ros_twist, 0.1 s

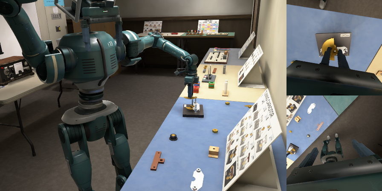R 393 -138 510, 0 0 -100, 0 -100 0, 110. L 209 541 112, 0 -1 -100, -41 91 -1, 23. Base. Camera 1123 -587 631, -72 60 -34, 65 76 -4

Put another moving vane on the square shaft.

right_twist: {linear: {x: 0.000, y: 0.000, z: 0.000}, angular: {x: 0.00, y: 0.00, z: 0.00}}
right_gripper: {position: 0.110}
left_twist: {linear: {x: 0.042, y: 0.020, z: -0.014}, angular: {x: 0.00, y: 0.07, z: 0.01}}
left_gripper: {position: 0.000}
cmd_vel: {linear: {x: 0.000, y: 0.000}, angular: {z: 0.00}}
